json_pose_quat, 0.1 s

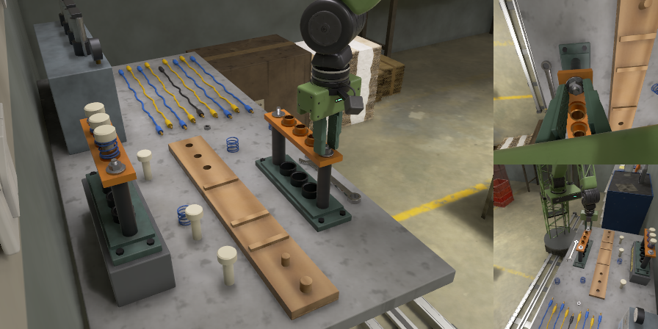R 803 -74 150, 0 0 -100, 56 83 0, 23. Base. Camera 660 679 600, 32 -79 -53, -94 -35 -4
{"arm": {"position": [0.803, -0.074, 0.150], "rotation": [0.001, -0.293, -0.956, -0.002], "gripper": 0.023}, "base": [0.000, 0.000, 0.000]}

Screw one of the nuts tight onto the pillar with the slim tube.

{"arm": {"position": [0.802, -0.074, 0.150], "rotation": [0.001, -0.123, -0.992, -0.002], "gripper": 0.022}}
